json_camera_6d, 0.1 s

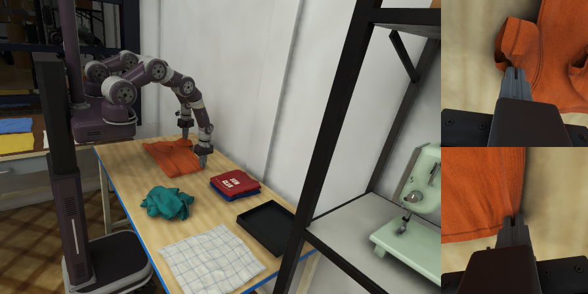R -100 99 1425, -11 91 41, 82 -15 55, 4. L -228 -66 1660, -10 90 42, -82 16 -55, 2. Base. Camera 711, 11 -91 -41
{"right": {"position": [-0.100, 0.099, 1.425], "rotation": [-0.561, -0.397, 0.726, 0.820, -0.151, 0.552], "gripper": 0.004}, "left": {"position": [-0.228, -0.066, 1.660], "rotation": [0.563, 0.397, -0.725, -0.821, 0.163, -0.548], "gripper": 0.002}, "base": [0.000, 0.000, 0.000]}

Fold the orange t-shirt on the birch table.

{"right": {"position": [-0.103, 0.096, 1.421], "rotation": [-0.561, -0.397, 0.726, 0.820, -0.151, 0.551], "gripper": 0.000}, "left": {"position": [-0.237, -0.075, 1.648], "rotation": [0.563, 0.397, -0.725, -0.821, 0.164, -0.548], "gripper": 0.001}, "base": [0.000, 0.000, 0.000]}
